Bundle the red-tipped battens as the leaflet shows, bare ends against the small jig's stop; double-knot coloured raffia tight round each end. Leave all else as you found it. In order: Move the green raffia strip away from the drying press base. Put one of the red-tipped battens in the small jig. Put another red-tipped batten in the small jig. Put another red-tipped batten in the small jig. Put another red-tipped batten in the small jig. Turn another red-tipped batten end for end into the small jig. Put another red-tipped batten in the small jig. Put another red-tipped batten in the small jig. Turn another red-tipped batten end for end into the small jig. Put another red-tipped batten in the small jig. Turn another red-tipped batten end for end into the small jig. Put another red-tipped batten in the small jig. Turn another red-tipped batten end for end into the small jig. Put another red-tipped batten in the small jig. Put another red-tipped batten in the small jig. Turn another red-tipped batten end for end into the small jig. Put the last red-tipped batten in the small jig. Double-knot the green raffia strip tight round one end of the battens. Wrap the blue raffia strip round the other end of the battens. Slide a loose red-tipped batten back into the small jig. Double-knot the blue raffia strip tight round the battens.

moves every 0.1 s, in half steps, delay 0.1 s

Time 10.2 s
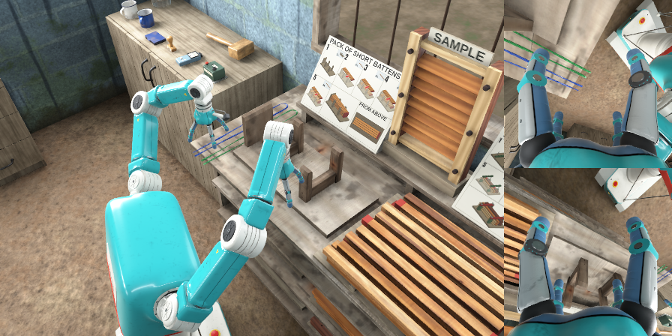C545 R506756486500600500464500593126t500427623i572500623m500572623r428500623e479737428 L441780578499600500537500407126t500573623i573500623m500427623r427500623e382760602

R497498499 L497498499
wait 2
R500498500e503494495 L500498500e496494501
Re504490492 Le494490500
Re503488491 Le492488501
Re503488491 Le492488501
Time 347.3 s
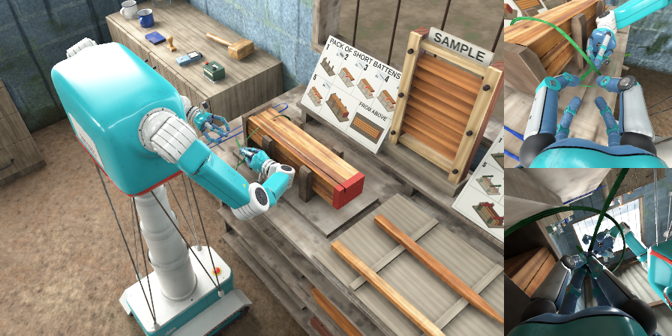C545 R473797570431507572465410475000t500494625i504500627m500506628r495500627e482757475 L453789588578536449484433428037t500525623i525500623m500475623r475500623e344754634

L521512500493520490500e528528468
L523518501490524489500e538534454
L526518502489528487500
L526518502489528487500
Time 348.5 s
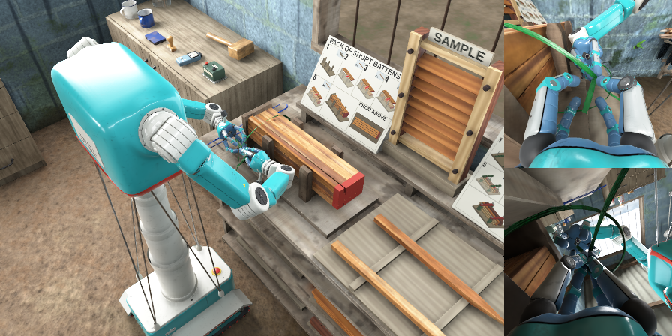C545 R473797569431507572465410475000t500494625i504500627m500506628r495500627e482757475 L468798580555510417445430455037t500525623i525500623m500475623r475500623e375760617

hold
hold
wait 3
L498498501
hold
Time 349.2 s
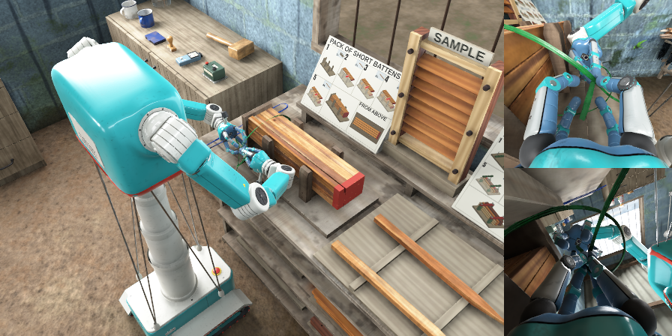C545 R473797570431507572465410475000t500494625i504500627m500506628r495500627e482757475 L469798579555511417445430455037t500525623i525500623m500475623r475500623e375760616

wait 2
Lt500496500i495500500m500505500r505500500
hold
Lt500496501i495500500m500505500r505500500
Lt500496501i495500500m500506500r506500500
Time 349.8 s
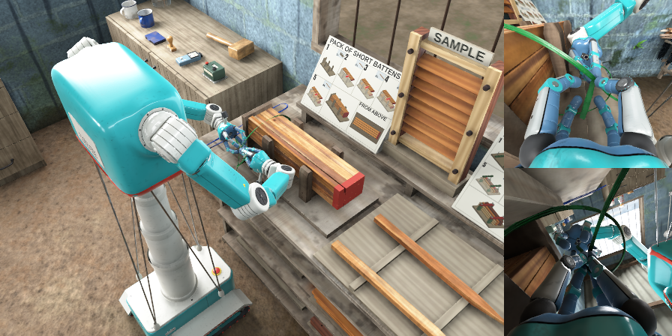C545 R473797570431507572465410475000t500494625i504500627m500506628r495500627e482757475 L469798579555511417445430455031t500522623i522500623m500478623r478500623e375760616

Lt500495500i495500500m500505500r506500500
Lt500494500i495500500m500506500r506500500
Lt500494500i494500500m500506500r506500500
Lt500495500i494500500m500506500r506500500
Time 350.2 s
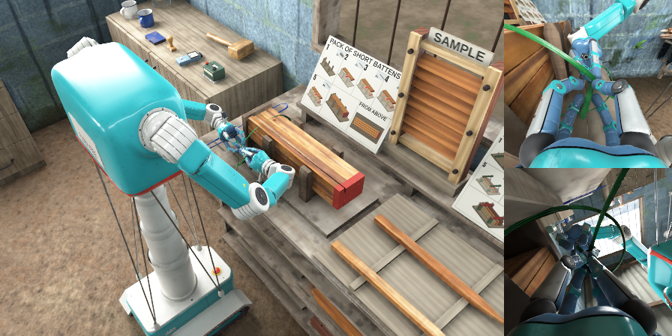C545 R473797570431507572465410475000t500494625i504500627m500506628r495500627e482757475 L469798579555511417445430455018t500516623i516500623m500484624r485500624e375760616

Lt500494500i494500500m500506500r506500500
Lt500494500i494500500m500506500r506500500
Lt500494499i494500499m500506499r506500499
Lt500494499i494500499m500507499r507500499
